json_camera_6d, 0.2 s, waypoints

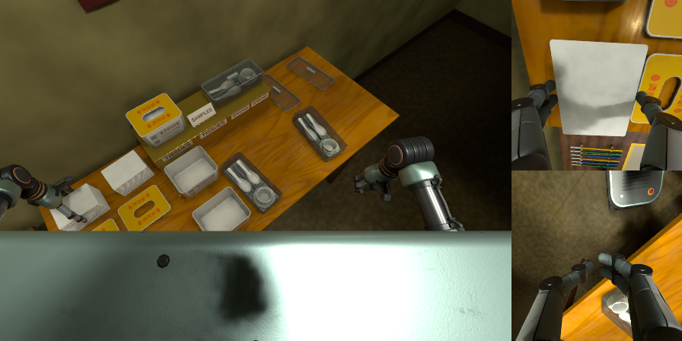R 360 57 731, 0 42 91, -100 -8 3, 5, tips 0 -11 145, 12 11 147, -12 11 147. L -644 125 784, 0 41 91, 65 69 -31, 115, tips 0 66 145, 12 -66 147, -12 -66 147. Base. Head 0 65. Camera 834, 0 -42 -91
{"right": {"position": [0.360, 0.057, 0.731], "rotation": [-0.083, 0.903, -0.421, -0.997, -0.076, 0.033], "gripper": 0.005, "thumb": [0.000, -0.011, 0.145], "index": [0.012, 0.011, 0.147], "middle": [-0.012, 0.011, 0.147]}, "left": {"position": [-0.644, 0.125, 0.784], "rotation": [0.756, -0.595, 0.273, 0.654, 0.689, -0.312], "gripper": 0.115, "thumb": [0.000, 0.066, 0.145], "index": [0.012, -0.066, 0.147], "middle": [-0.012, -0.066, 0.147]}, "base": [0.000, 0.000, 0.000], "head": [0.000, 1.140]}

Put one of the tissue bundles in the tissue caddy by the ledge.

{"right": {"position": [0.360, 0.057, 0.730], "rotation": [-0.083, 0.903, -0.421, -0.997, -0.076, 0.032], "gripper": 0.005, "thumb": [0.000, -0.011, 0.145], "index": [0.012, 0.011, 0.147], "middle": [-0.012, 0.011, 0.147]}, "left": {"position": [-0.644, 0.125, 0.784], "rotation": [0.756, -0.594, 0.275, 0.654, 0.689, -0.311], "gripper": 0.110, "thumb": [0.000, 0.062, 0.145], "index": [0.012, -0.062, 0.147], "middle": [-0.012, -0.063, 0.147]}, "base": [0.000, 0.000, 0.000], "head": [0.000, 1.140]}
